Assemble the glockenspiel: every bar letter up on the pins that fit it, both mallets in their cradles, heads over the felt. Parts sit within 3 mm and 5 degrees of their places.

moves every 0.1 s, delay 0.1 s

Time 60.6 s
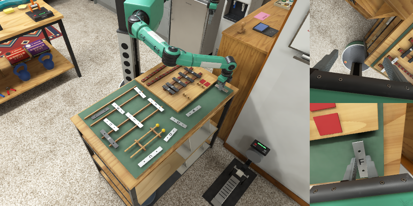C549 R613755508501600500570499571023e521688507 L601689617499600499467499405110e597648709

R478463503500513500500e481480488
R466472503500518500500
R459486504500522501500
R457494504500524501500
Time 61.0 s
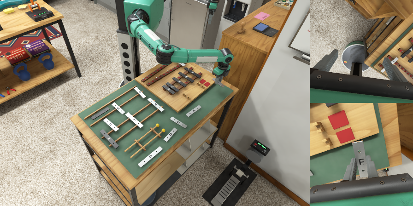C549 R602743509501600500584499555023e512680501 L600689617499600499467499405110e598647709

R456498505500526501500
R455499505500527500500
R455498505501529500500
R455498505501531500500
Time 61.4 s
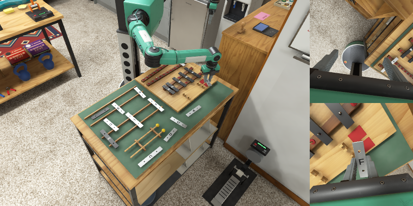C549 R586742511501600499597499524023e495680494 L600689617499600499467499405110e598647709

R455499505500534501500
R455499505500536501500
R455499505501537500500e461499495
R455498505501538500500
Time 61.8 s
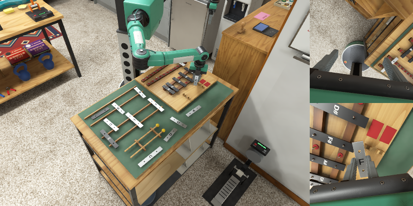C549 R565742512500600500595499470023e478680490 L600689617499600499467499405110e598647709

R455498505500539500500
R455498505500539501500
R455499505500540501500
R455499505500539500500
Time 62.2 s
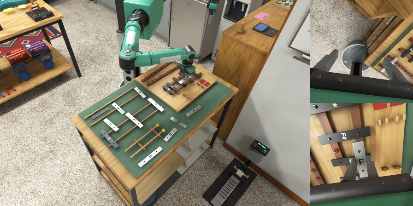C549 R546742514501600500564500423023e459681489 L600689617499600499467499405110e598647709

R455499504500538500500
R455498505500537500500
R455498505500536500500
R455498505500534500500e456505513
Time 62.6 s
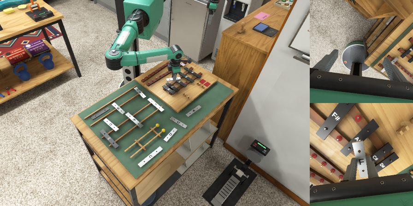C549 R527742516501600500513500401023e440682491 L600689617499600499467499405110e598647709

R455499504500532501500e456507517
R455499504500531501500e454508520
R456499505500528500500e455507523
R455500505500526500500
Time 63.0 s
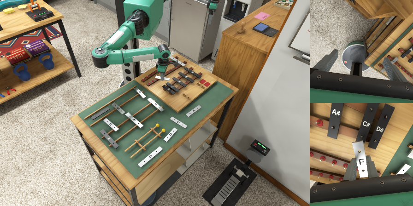C549 R508742518501600500467500406023e420685499 L600689617499600499467499405110e598648709

R455502505500524500500
R455504505500523501500
R459504504500520501500e461504533
R466504504500515500500e468505531
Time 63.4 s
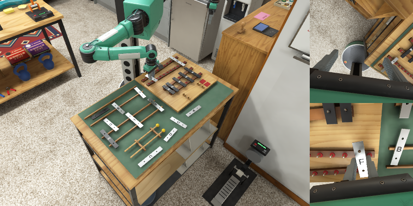C549 R490744519501600500436500423023e399686512 L600689617499600499467499405110e598647709

R476504503499509500500
hold
hold
hold
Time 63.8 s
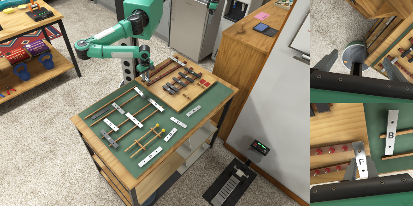C549 R482746520501600499428500431023e389688522 L600689617499600499467499405110e598648709

hold
hold
R498499501
hold
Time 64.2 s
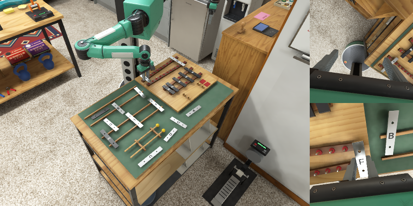C549 R482746520501600499428500430023e389688522 L600689617499600499467499405110e598648709

hold
R500499501
hold
R500499501
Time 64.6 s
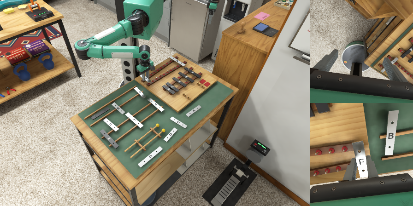C549 R482746520501600499428500430023e389687522 L600689617499600499467499405110e598648709

R501500501501500500500
R502502502
R502505502
R501507502500499500500
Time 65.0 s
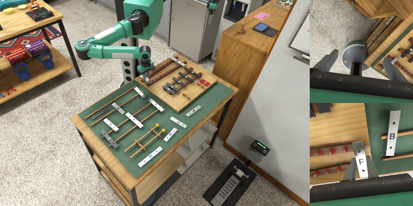C549 R482746520501600500428501430023e390687521 L600689617499600499467499405110e598648709

R500509502
R499509501
R499507501
R500505501
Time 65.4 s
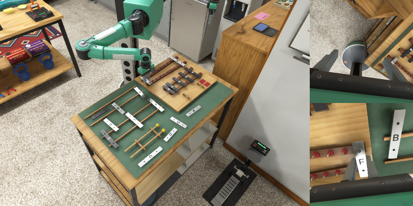C549 R483751520500600500429501430023e390687520 L600689617499600499467499405110e598648709

hold
hold
R499499501500500500511
hold
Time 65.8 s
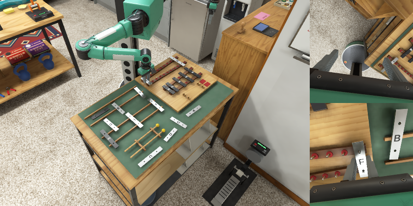C549 R483752520501600500429501430024e391686520 L600689617499600499467499405110e598648709

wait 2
R500498501
R500494501
R500487501e500504500
R499478501e500505501
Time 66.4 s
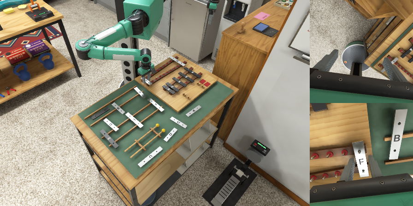C549 R483751520500600500429501430034e391686520 L600689617499600499467499405110e598648709

R499471502e499505501
R500472502
R500479501
R500489501
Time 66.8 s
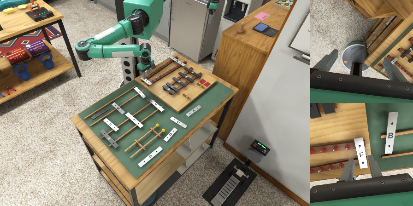C549 R483741520501600500429501430034e390688521 L600689617499600499467499405110e598647709

R500495501
hold
hold
B499498500
